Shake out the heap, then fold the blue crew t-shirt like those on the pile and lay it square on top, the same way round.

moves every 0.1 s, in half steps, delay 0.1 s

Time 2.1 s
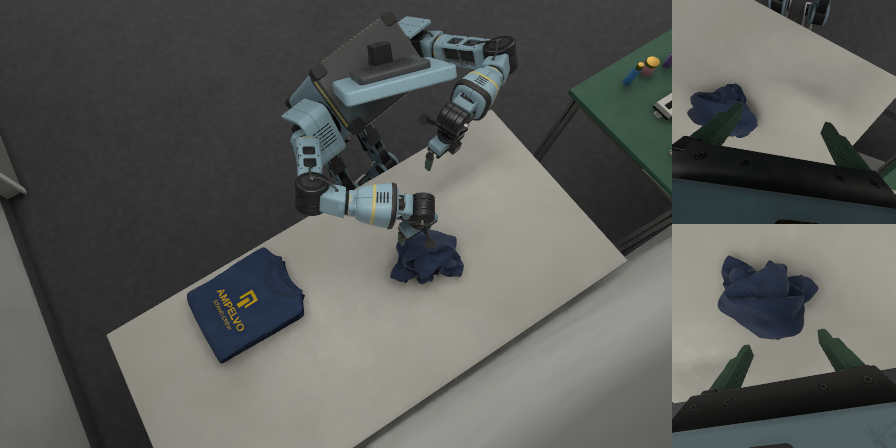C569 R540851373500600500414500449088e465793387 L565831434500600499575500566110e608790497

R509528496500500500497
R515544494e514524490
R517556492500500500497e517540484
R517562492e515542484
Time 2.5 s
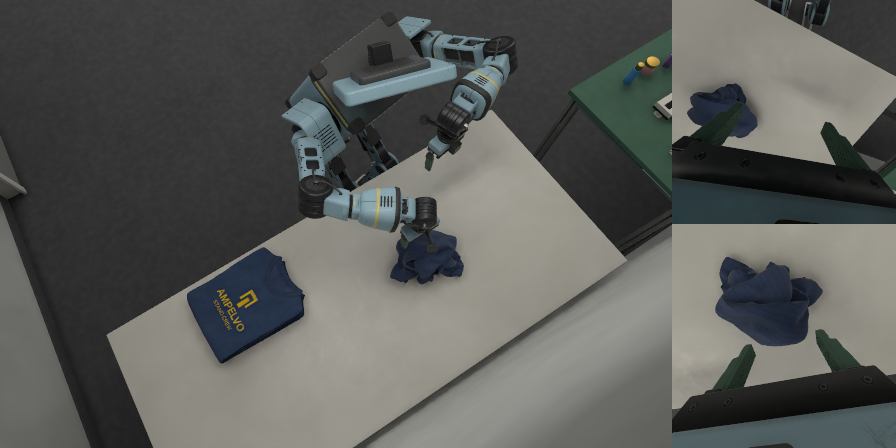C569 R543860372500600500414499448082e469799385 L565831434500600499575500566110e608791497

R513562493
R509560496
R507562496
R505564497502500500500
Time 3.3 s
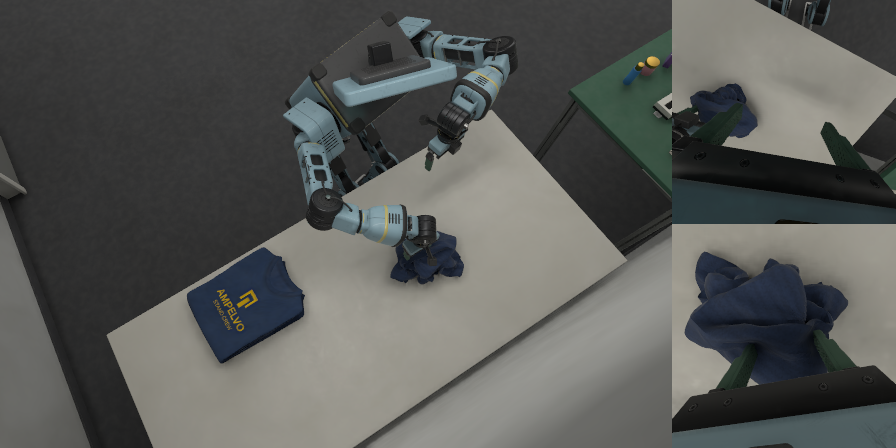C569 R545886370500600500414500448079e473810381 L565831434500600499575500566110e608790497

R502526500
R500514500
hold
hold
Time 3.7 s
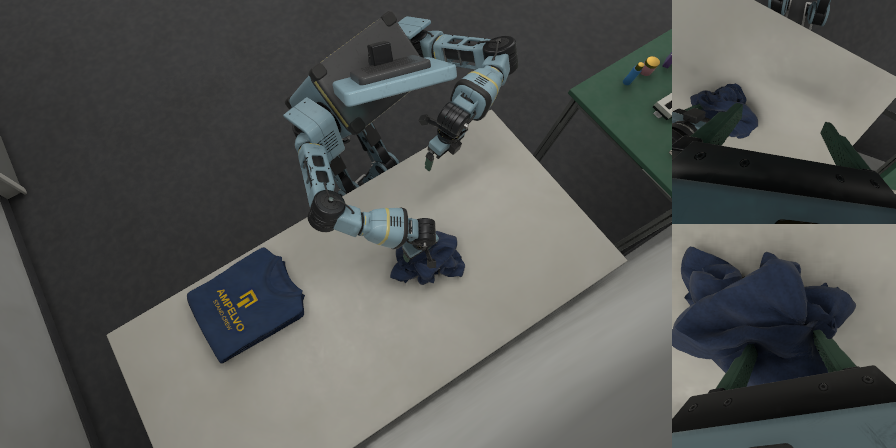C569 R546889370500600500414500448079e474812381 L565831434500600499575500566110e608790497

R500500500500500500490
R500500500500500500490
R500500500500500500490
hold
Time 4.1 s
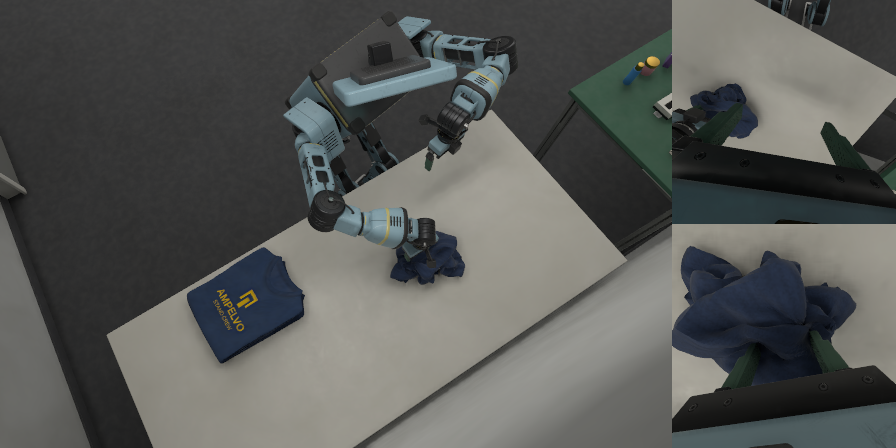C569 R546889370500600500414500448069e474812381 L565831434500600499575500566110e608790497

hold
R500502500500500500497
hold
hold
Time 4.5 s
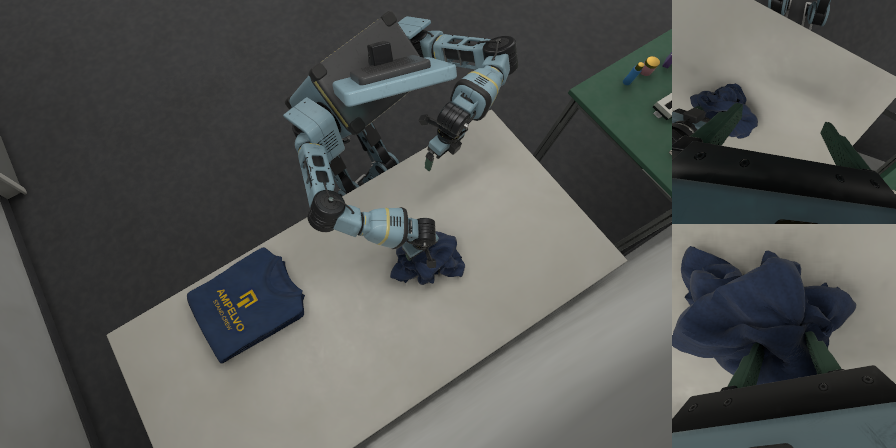C569 R546889370500600500414500448059e474812381 L565831434500600499575500566110e608790497

R500500500500500500490
R500500500500500500490
R500500500500500500490
hold
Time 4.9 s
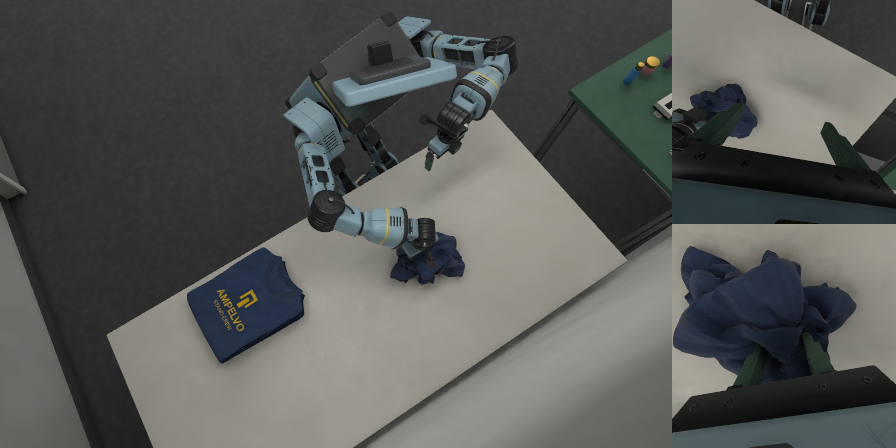C569 R546889370500600500414500448047e474812381 L565831434500600499575500566110e608790497

hold
hold
R500502500500500500490
R500502500500500500490
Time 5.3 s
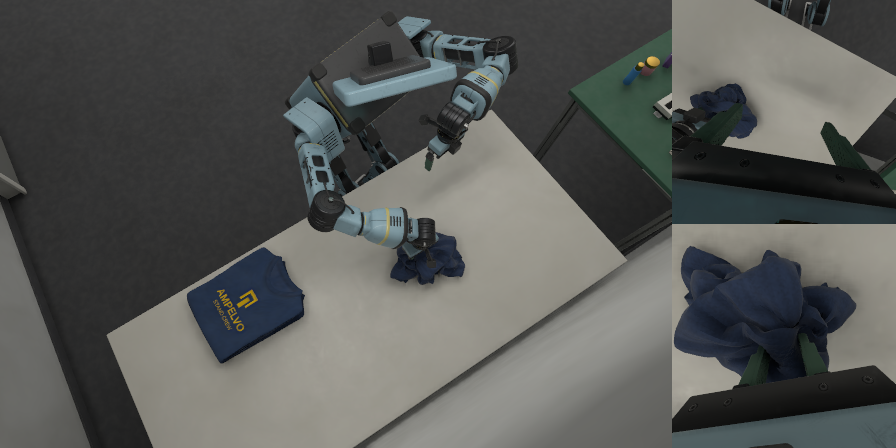C569 R546889370500600500414500448030e474812381 L565831434500600499575500566110e608790497

R500502500500500500490
R500500500
R500500500500500500497
hold
R500500500500500500490
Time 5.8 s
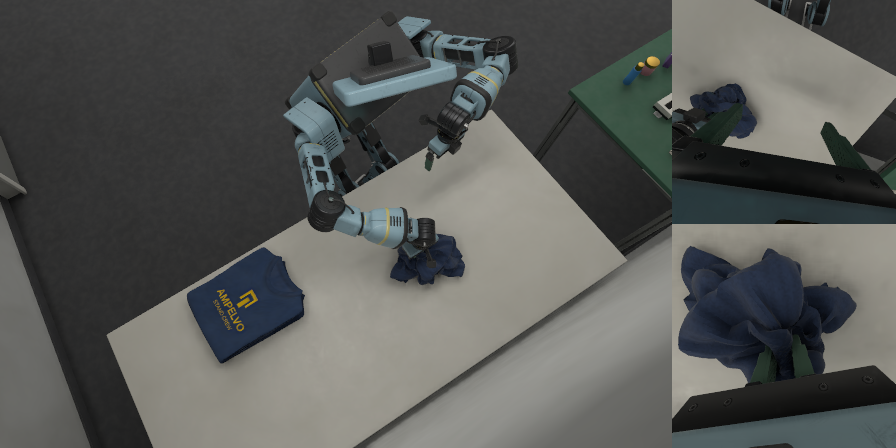C569 R546889370500600500414500448020e474812381 L565831434500600499575500566110e608790497

R500502500500500500490
R500502500500500500493
R500502500500500500493
R500500500500500500494
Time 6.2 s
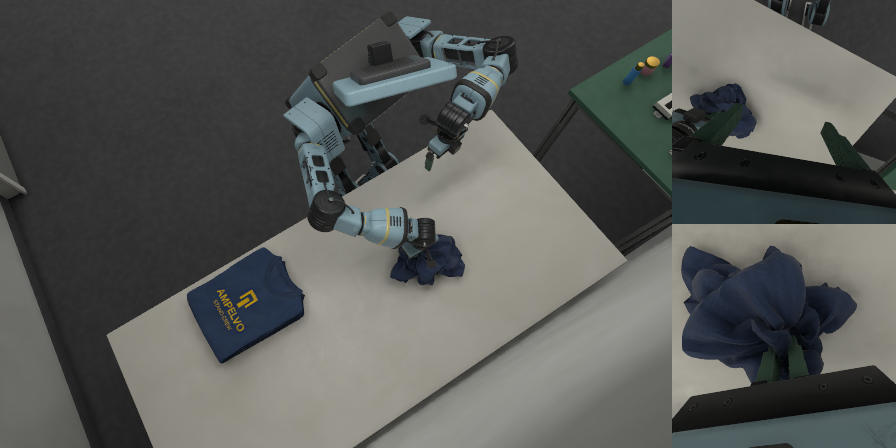C569 R546889370500600500414500448011e474812381 L565831434500600499575500566110e608790497

R500500500500500500494
R500500500500500500494
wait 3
R500500500 L500498500
R500488500e498496499 L500488500e499488502
R500470498e497480503 L498472500e495472505
R501454498e498462507 L498456500498500499500e493460506
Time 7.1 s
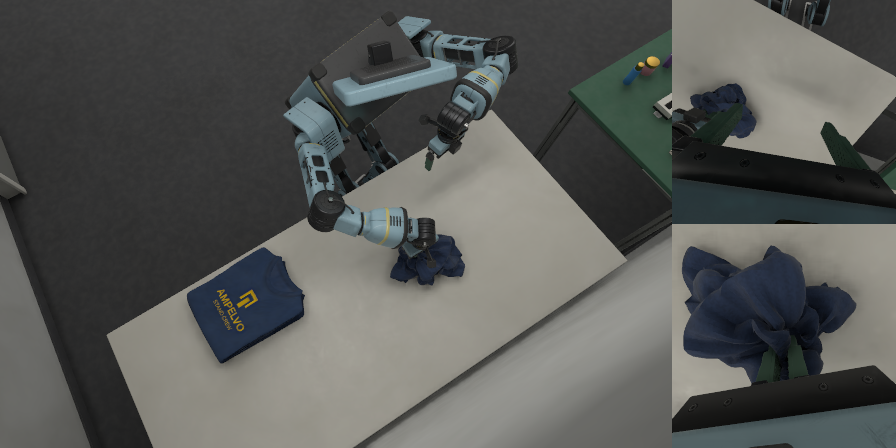C569 R546887370500600500414500448011e474810381 L565829434500600499575500566110e607787497

R500446500498500499500e498452509 L499446502e491452506
R502444500e498446511 L500444502e489448507
R500452500e502452510 L500454500e489452507
R500460502e502460508 L500464500e491458506
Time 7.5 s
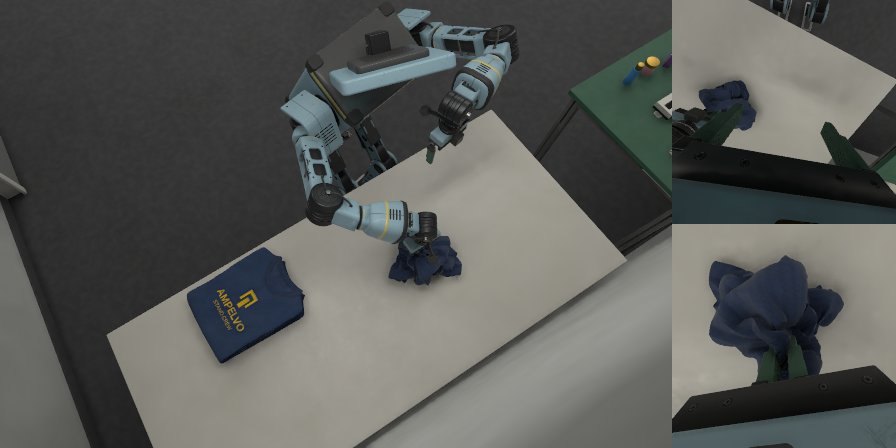C569 R546875369501600498414500448011e473799383 L564817434501600498575501566110e605777499

R500462502e500468508 L500464500e491458506
R500460500e498474507 L500460500e489456507
R500462500e497482505 L500462500e489456507
R500474500e498492507 L500472500e489460507
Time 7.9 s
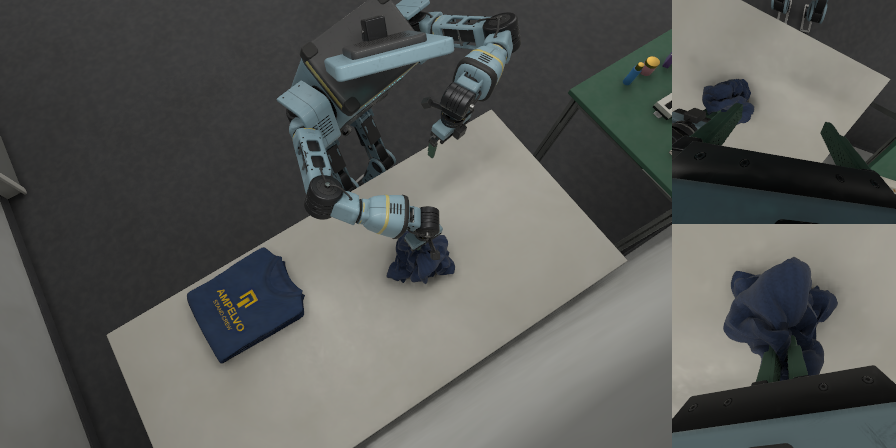C569 R546866369501600499414500448011e473793385 L564809434501600498575501566110e603767500

R500490502502500500500e502500508 L501488498502500501500e491470506
R499506502502500501500e503508503 L503504497
R500508500
L500504500
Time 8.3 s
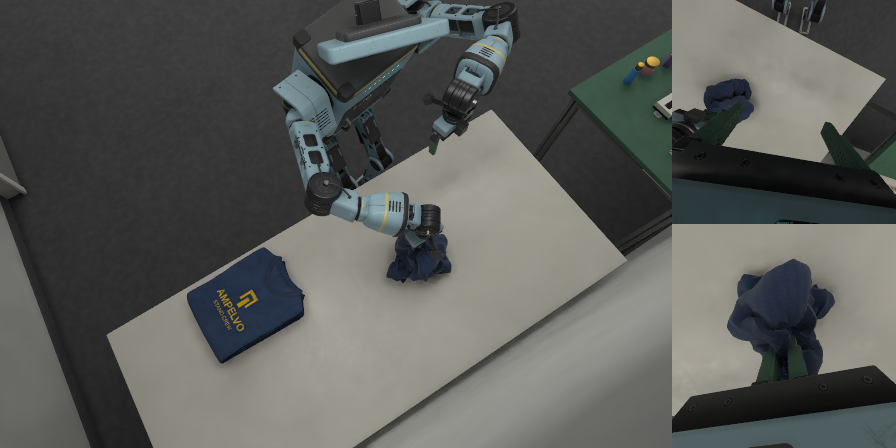C569 R546865370500600500414500448011e474794386 L565807434500600500575500566110e602764501

L498492500
hold
hold
hold
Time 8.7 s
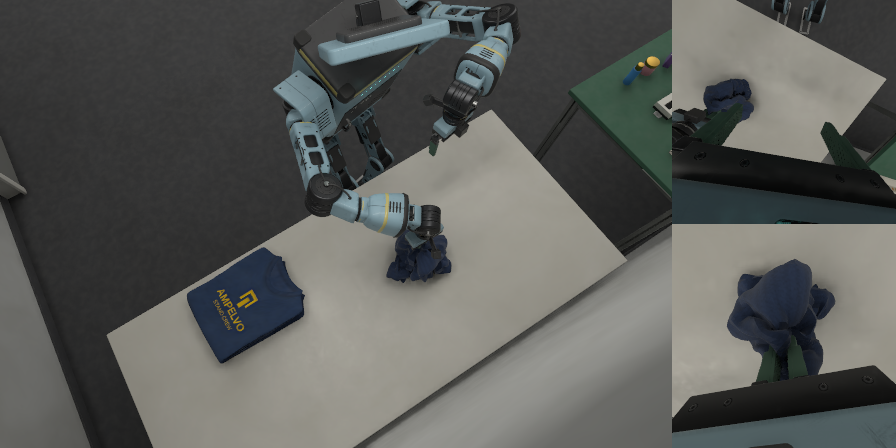C569 R546865370500600500414500448011e473794386 L565807434500600499575500566110e602764501

hold
hold
hold
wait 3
R494480501498496499500 L509502510498504499500
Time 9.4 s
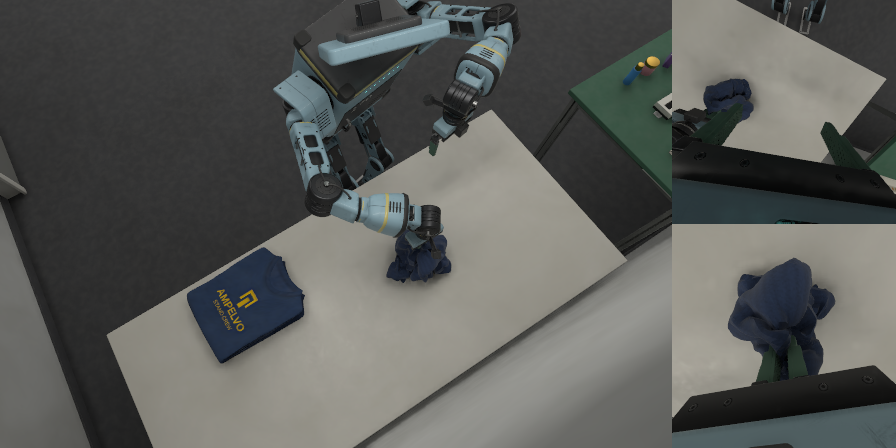C569 R546865370500600500414500448011e473794386 L565807434500600499575500566110e602764501

R486458503497492497500 L520504522495508497500
R481434507494488493500 L533506533493512496500
R478420510492484492500 L541508542490514494500
R476412510490482492500 L544508545490516494500
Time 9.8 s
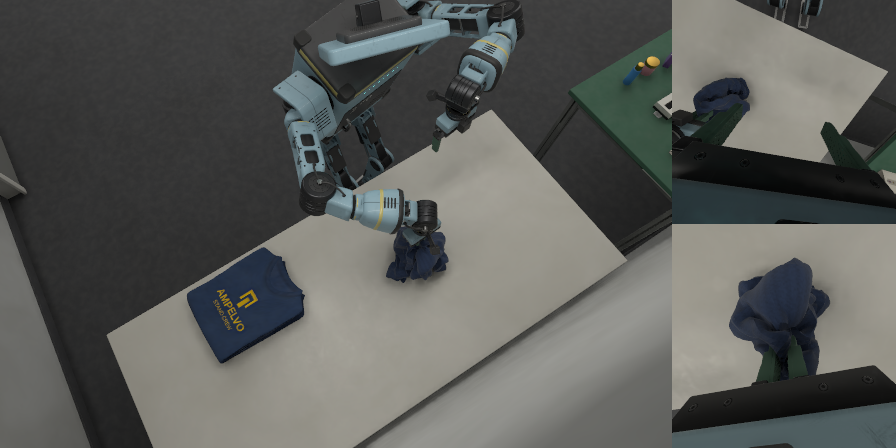C569 R543855371504600496418501443011e465787386 L570808439503600495579501561110e609765509

R478410510490484492500e453466503 L541510543490516494500e540506562
R480410511490484492500 L539510540490516494500
R480412511490482494500 L538508538490516492500
R482410511492482492500 L535508535490518492500
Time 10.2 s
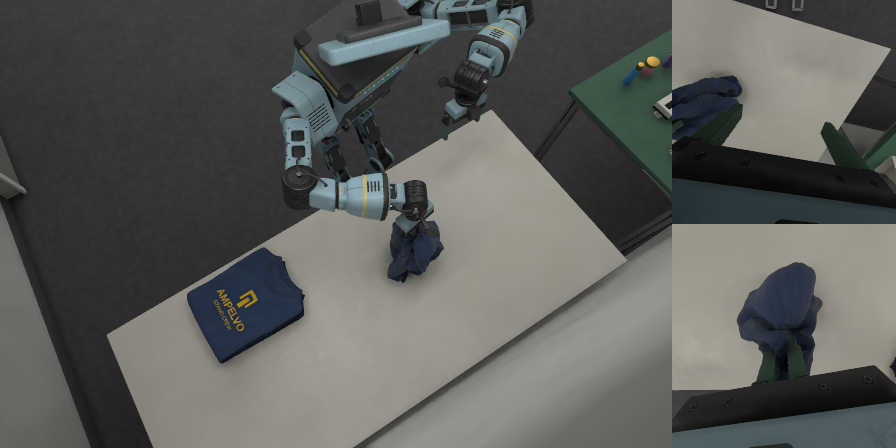C569 R538835373511599489426501433010e455779387 L579810448507599486586501550110e617767522

R484410510492482492500 L530510532490518494500
R488410509490484492500e474474510 L525508527490516494500
R490410511489484490500e476478510 L522508523488516495500
R492410510490486486500e470478511 L519508520489516497500
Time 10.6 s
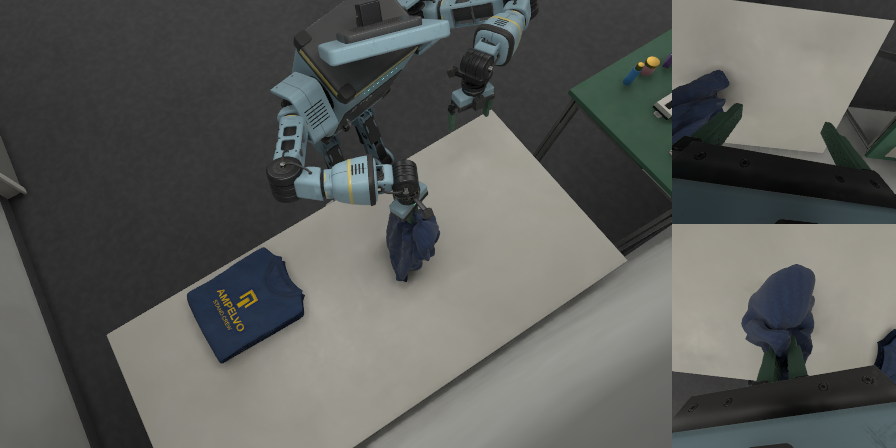C569 R535816376519597484436500423010e449773389 L586812455509597477592500539110e623771533

R495408512491486480500e467484510 L514508517489514498500
R497410513492488477500 L512510516490514500500
R497410513492488477500 L512510516488514501500
R499408513492488477500 L514508515487514499500
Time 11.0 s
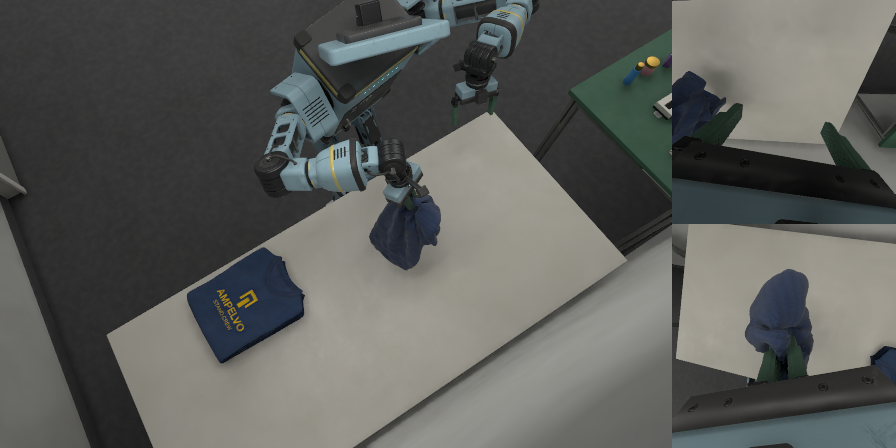C569 R534796378535592481444504417010e442769392 L589814458507595468596502528110e626776542

R501406514492488475500 L512508518489514498500
R501408514490488476500 L512508516490514500500
R501406514490488476500e486488510 L512508514490514500500
R502406516492488477500e492488508 L509508512488516501500
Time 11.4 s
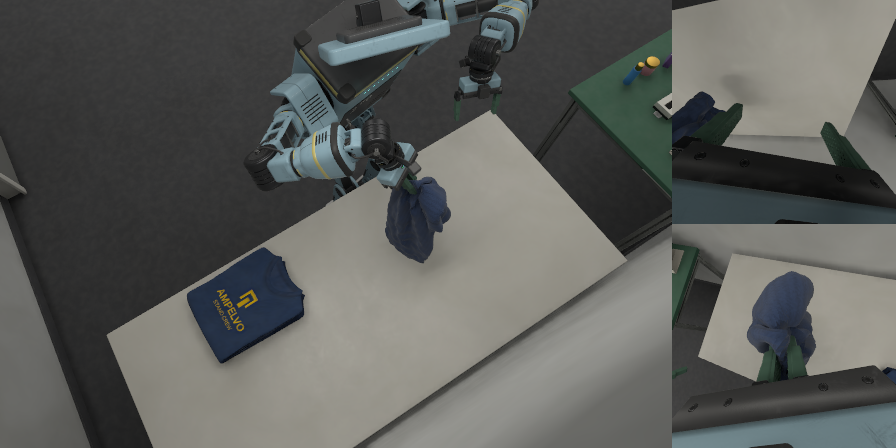C569 R534776381553582478453507412010e438765395 L592816462503591459599504517110e628781551

R502408518492488477500e494488508 L509508512488516501500
R504406517490488476500e496486509 L510508514487514499500
R506406517492488475500e500484510 L509508512489514498500
R507404519492488475500e503480512 L507506511490514500500
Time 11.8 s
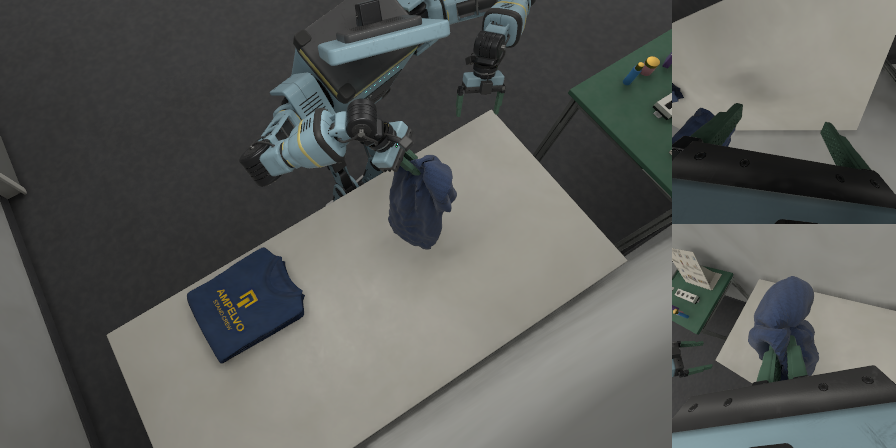C569 R535755385568570479462509408010e437762397 L594818465499587451600504505110e629787560

R507404521490488476500e507480511 L507506511488514501500
R509404520490488476500 L507508511488514501500
R509406520492488477500 L506508509488514501500
R511404520492488477500 L504508507490514500500
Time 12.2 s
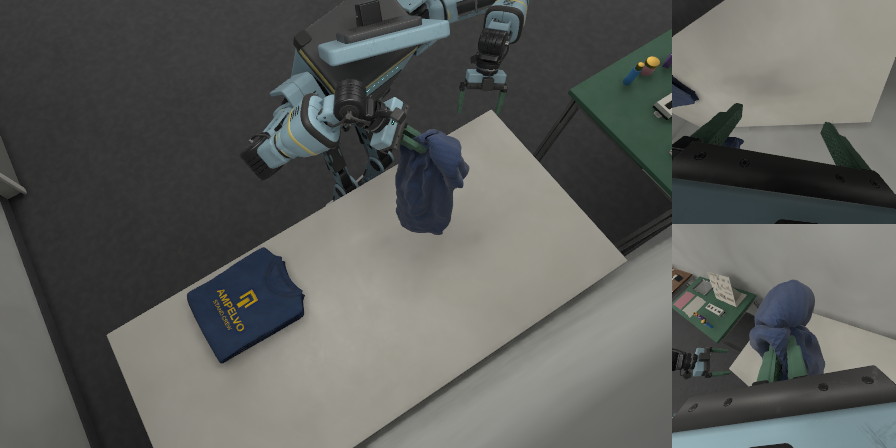C569 R536734389581556481472508404010e439757400 L595819467493583444600504494110e629792568

R511406520492488475500 L502508508489514498500
R511406522492488475500e523480511 L502508508487514499500
R513402521492488475500e530480511 L501506506488516501500
R516402523490488476500e531474517 L501506504488516501500
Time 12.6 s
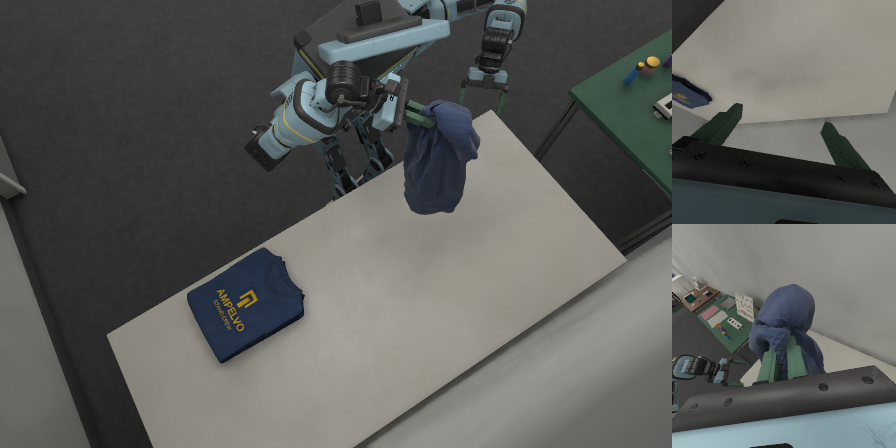C569 R538713393591540486482506402010e445752403 L596821468487578438598503482110e627795575

R518406522490490476500e531476519 L501508504490514500500
R515416519492490477500 L499508504490512500500
R512428516495490481500 L499504502492510500500
R509444512496494484500 L498502500494508499500
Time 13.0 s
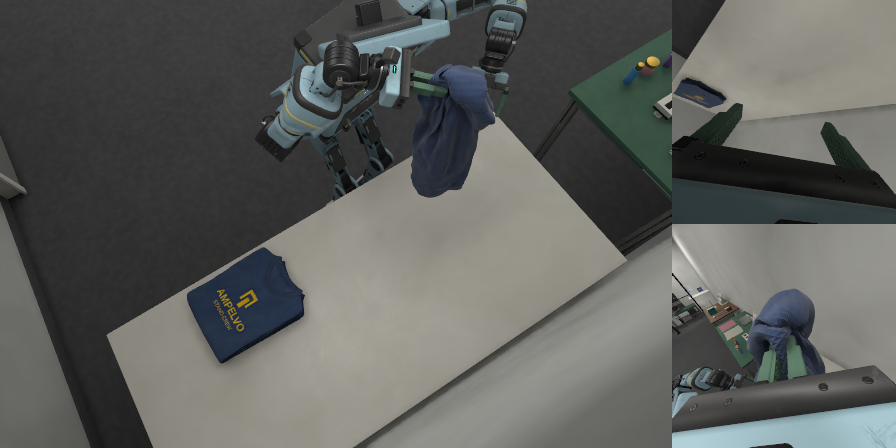C569 R542694398597524491491502400010e452746407 L596823469480572434596501472110e626798579

R509460510495496489500e509482518 L498502499496506499500
R505480505e499488513
hold
R498498500 L500500500
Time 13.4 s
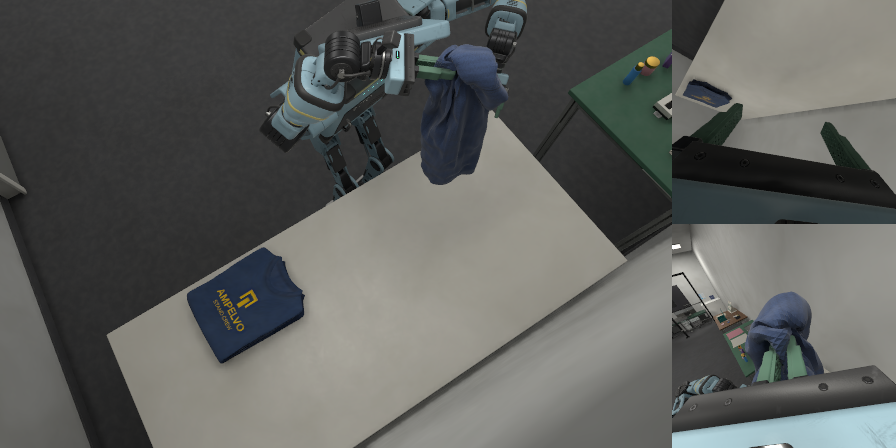C569 R543686400598518493493500400010e453743410 L596823469478571433595500468110e626799580

hold
hold
R500500500
R500500500500498498500
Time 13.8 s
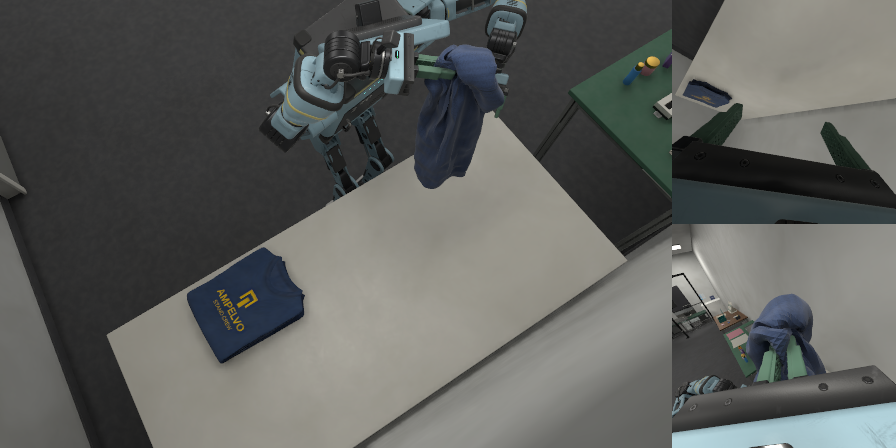C569 R543686399598518493493500400010e453743410 L596823469478571433595500469110e626799580

hold
R500504498
R501540498
R503582497
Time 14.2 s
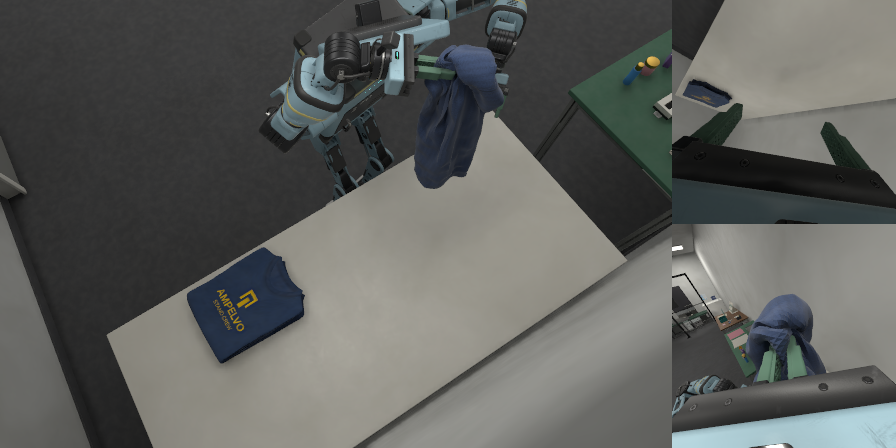C569 R543688399598517494494500400010e450746407 L596823469478571433595500469110e626799580

R503612495
R501632496
R501646498e434580458
R502648500e441578467
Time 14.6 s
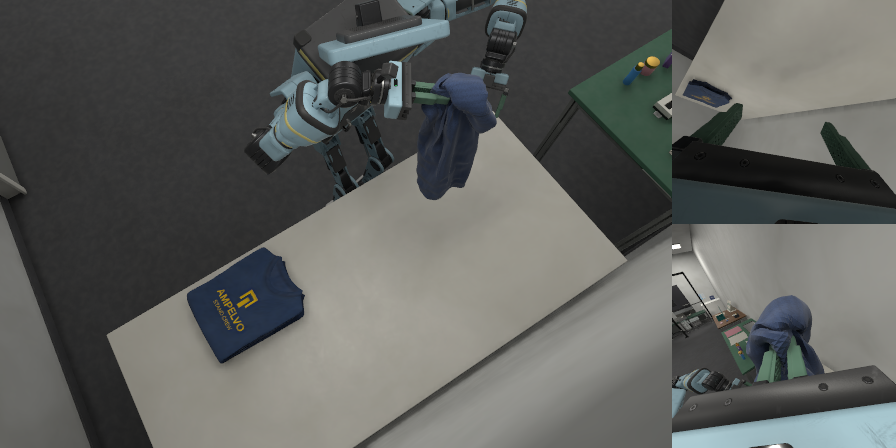C569 R545714398598517493493500400010e436761397 L596823469478571433595500469110e626799580

R502564501e476532487
R502440500e529470509
R505366503e562432526 L500500502498500500500
R507370502e566430533
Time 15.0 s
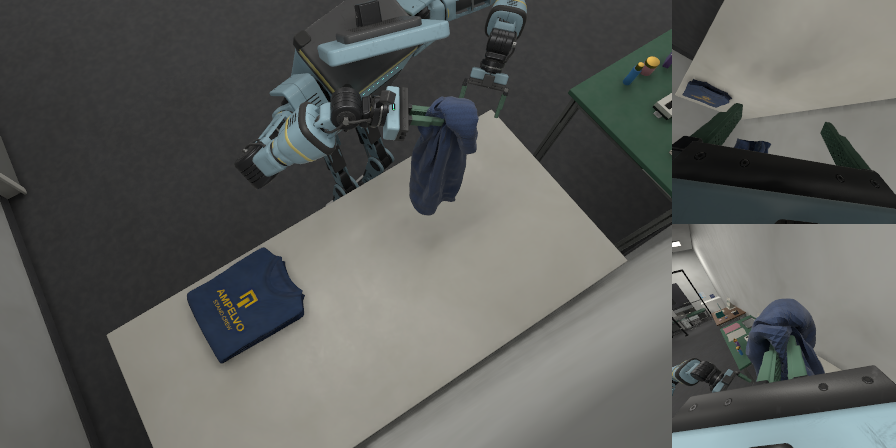C569 R545717397598517494494500400010e439759398 L595823469478571433595500469110e626799580

R504468499e514482509
R501582496e459546477
R498642490e438576466
R497638495e444570474
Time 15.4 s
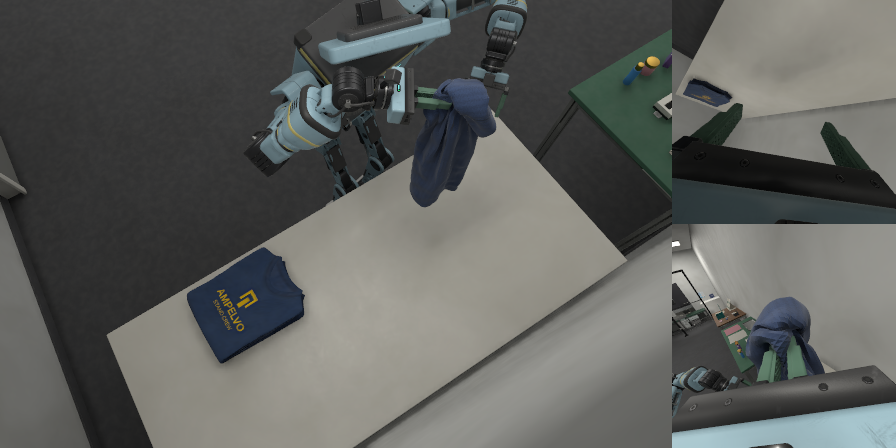C569 R546718397598517493493500400010e435764396 L596823469478570433595500469110e626799580

R500534500e486518493
R504418501e534458514
R507358504e565424530 L503500503
R506396501e554442526
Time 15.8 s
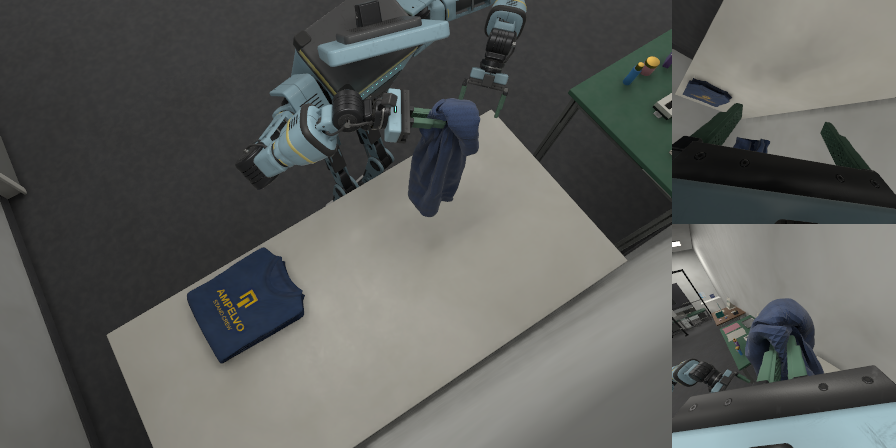C569 R546718397598517494494500400010e440759398 L596823469478570432595500469110e626799580

R501506498e499506496
R500610492e452560471
R498656490e437580468
R498598499
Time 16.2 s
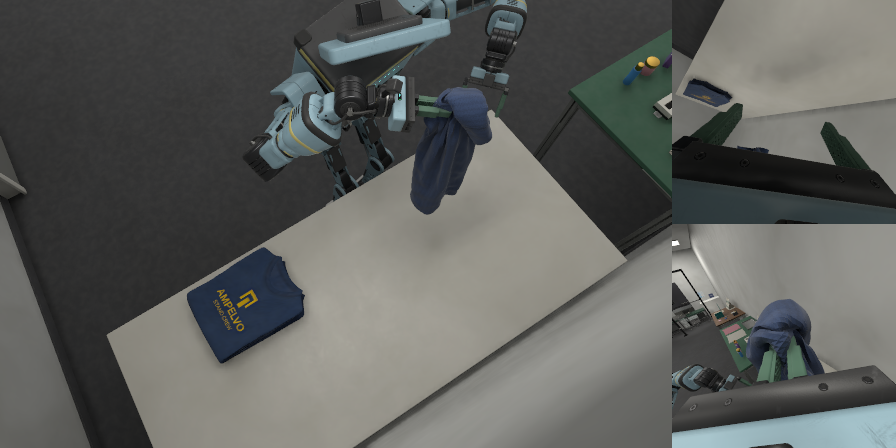C569 R547724396598517493493500400010e433767395 L596823469478570432595500469110e626799580

R504474499
R507376502
R507358502e567428529
R504456499e524480506
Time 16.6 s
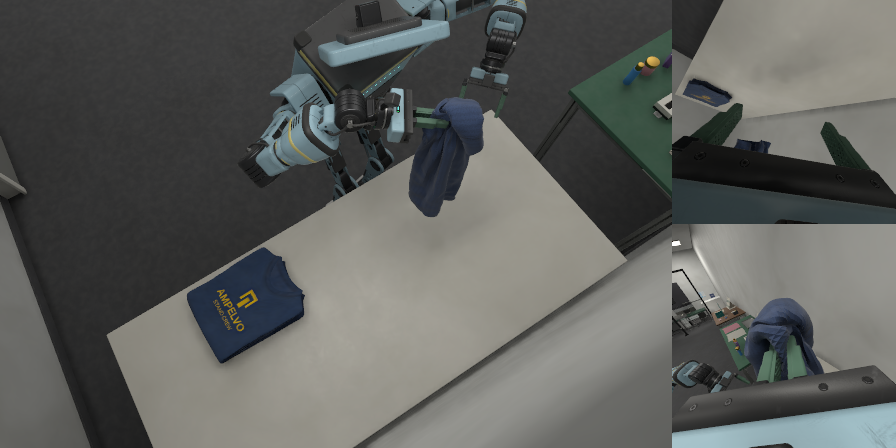C569 R547716396598518494494500400009e442758398 L596823469478570432595500469110e626799580

R501582494e466542479 L500500498
R499652488e437578468
R497656495e441576475
R502644500e451568483
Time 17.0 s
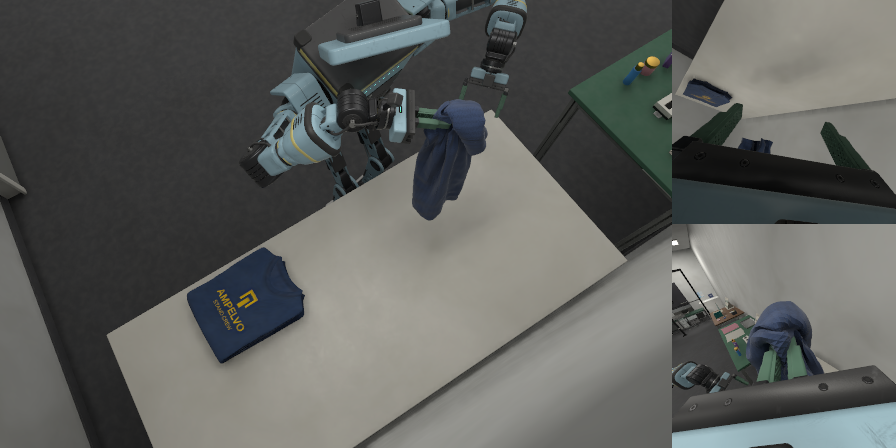C569 R548733394598517493493500400009e431771394 L596823469478570433595500469110e626799580

R506620501
R505584497
R501542496
R501518498
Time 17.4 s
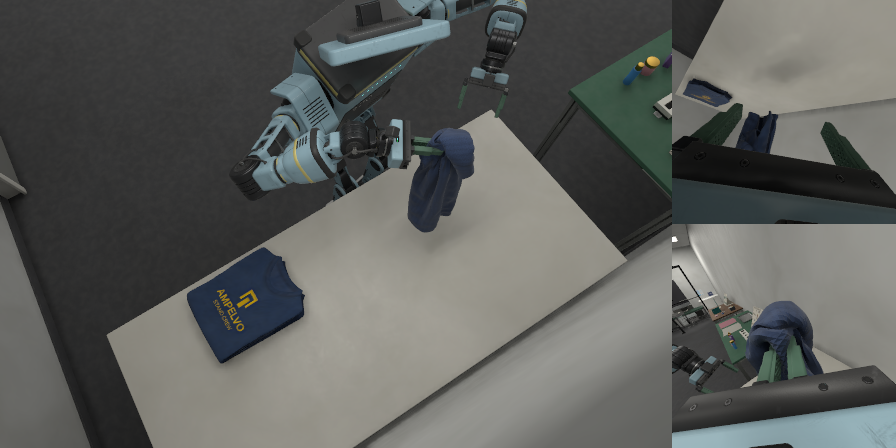C569 R549756394598517494494500400009e426779392 L596823469478570432595500469110e626799580

hold
R500500502
hold
hold
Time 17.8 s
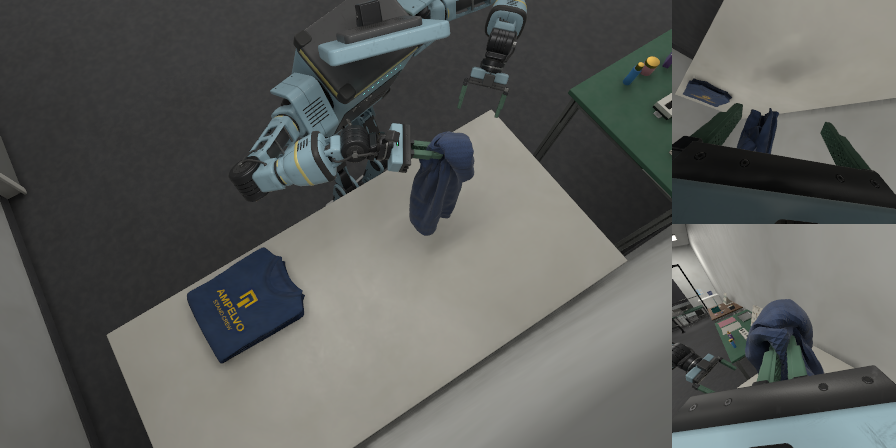C569 R549757394598517494494500400009e426779392 L596823469478570432595500469110e626799580

hold
hold
hold
hold
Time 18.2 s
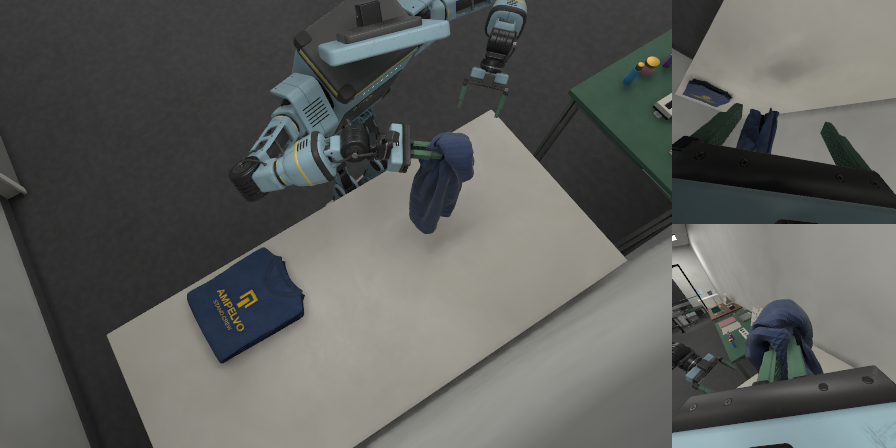C569 R549757394598517494494500400009e426779392 L596823469478570433595500469110e626799580

hold
hold
hold
hold
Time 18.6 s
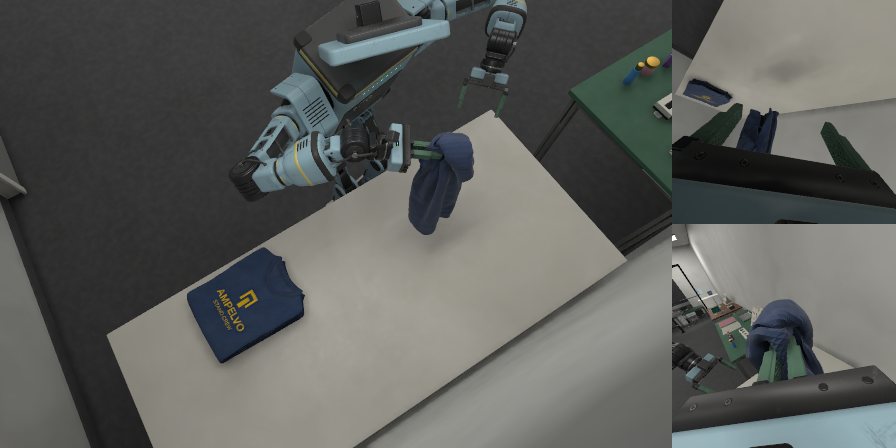C569 R549757394598517494494500400009e426779392 L596823469478570433595500469110e626799580

hold
hold
hold
hold
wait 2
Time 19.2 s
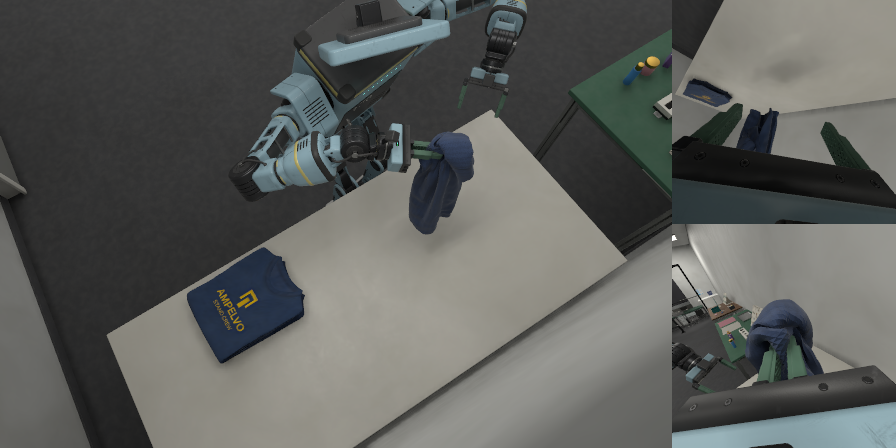C569 R549757394598517494494500400009e426779392 L596823469478570433595500469110e626799580

L493510487496500501496
L485522473493500504489
L477538458489500505500e509504471
L472546445484500504493
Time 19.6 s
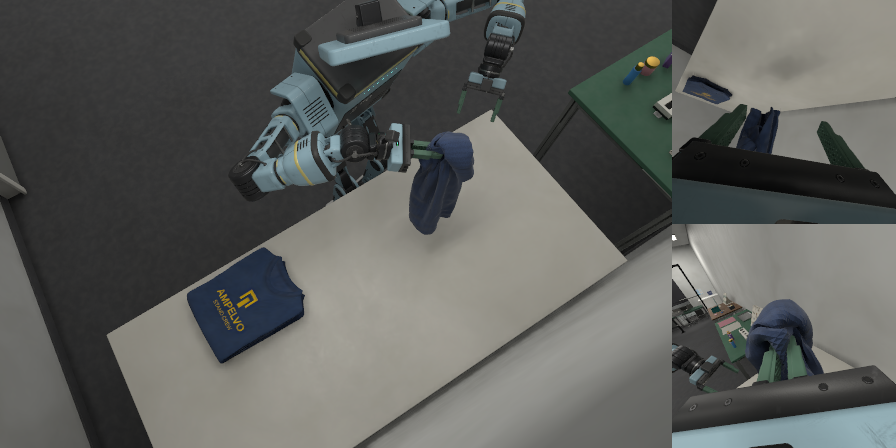C569 R549757394598517494494500400009e426778392 L593828464476566429595500469099e627800576

L469548440483500504500
L469550442481500507493
L469550442481500507500
L467550442481500507493
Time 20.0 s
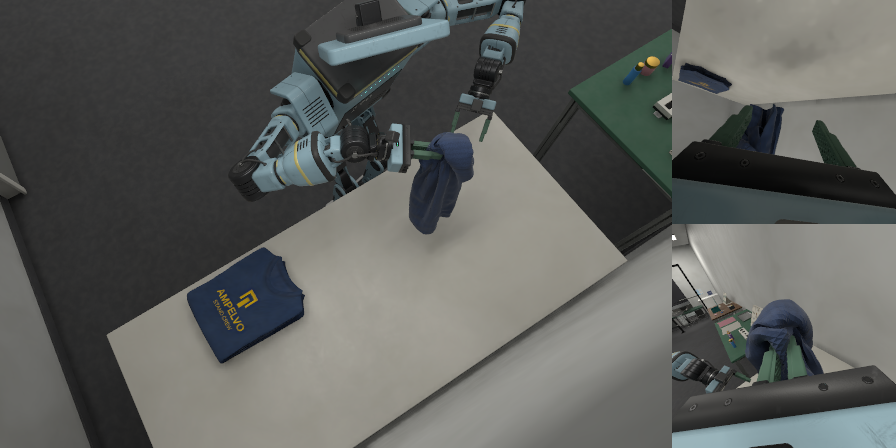C569 R549757394598517494494500400009e426778392 L586839451474555421595500468085e630806565

L467550440481500507500
L467548442483500506495
L471544447485500506500
L477536454484498504497
